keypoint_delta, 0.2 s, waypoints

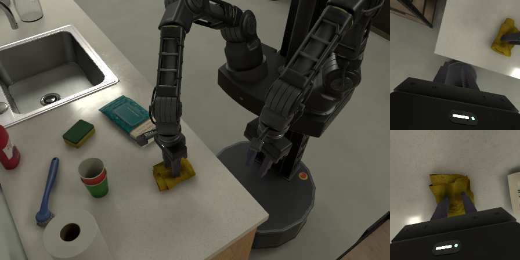R -73 896 642, 0 100 -1, -58 1 81, 36. L 166 770 556, -10 99 2, -64 -8 77, 36. Camera 917, 0 74 67, 100 0 0

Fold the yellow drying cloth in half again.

R499502500499501504504500496 L500500500
